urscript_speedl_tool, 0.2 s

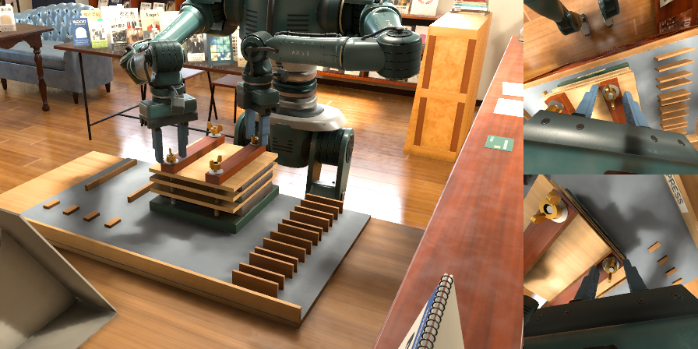R -187 444 1071, 0 100 0, -82 0 -58, 44. L -4 444 1182, 0 100 0, 55 0 -84, 44. Base. Camera 603, 1 42 91, 100 -2 0

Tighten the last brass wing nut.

speedl(in_tool([0.000, 0.000, 0.000, 0.00, 0.00, 0.00]), a=5) # right
rq_move(154) # right
speedl(in_tool([0.000, 0.000, 0.000, 0.00, 0.00, 0.00]), a=5) # left
rq_move(153) # left
set_base([0.000, 0.000, 0.00])
